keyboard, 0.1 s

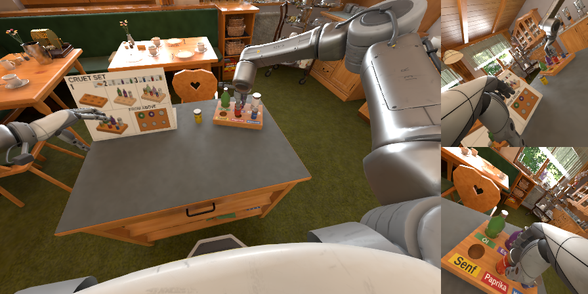R 94 464 641, 1 100 2, 20 -2 98, 30, tips 15 27 134, 25 74 136, 7 74 136, -11 67 132. L -437 379 357, 18 90 39, -38 43 -82, 104, tips 9 10 133, 25 -113 134, 6 -113 135, -11 -113 131. Base. Camera 1383, 0 79 62, 100 0 0

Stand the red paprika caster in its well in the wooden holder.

R> d1 f3 w1 x15 thumb 0 -1 0
